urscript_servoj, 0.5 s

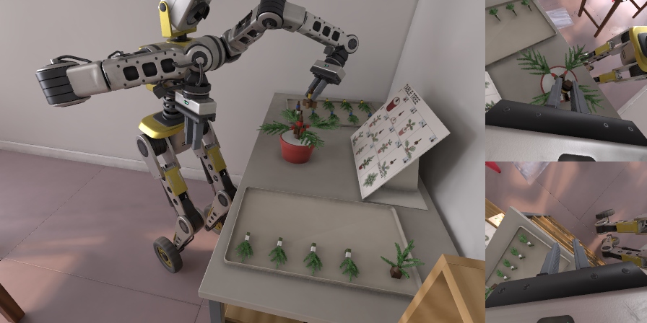R joints 107 54 -91 111 100 -107 -26, 396 -252 1015, -2 -16 -99, -99 11 0, 25. L joints 125 -12 130 86 -114 -106 23, 443 243 1019, -16 -65 -74, -97 23 0, 17. Torso joints 364. Base. Camera 909 -622 1376, -56 61 -56, 73 68 1
servoj([1.8701, 0.9353, -1.5886, 1.9390, 1.7466, -1.8619, -0.4512]) # right
rq_move(197) # right
servoj([2.1808, -0.2151, 2.2725, 1.4955, -1.9812, -1.8418, 0.4033]) # left
rq_move(215) # left
set_torso([0.364])
set_base([0.000, 0.000, 0.0000])

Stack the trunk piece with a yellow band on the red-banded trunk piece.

servoj([2.1453, -0.2172, 2.2844, 1.4931, -1.9532, -1.8174, 0.3956]) # left
rq_move(255) # left
set_base([0.000, 0.000, -0.0003])
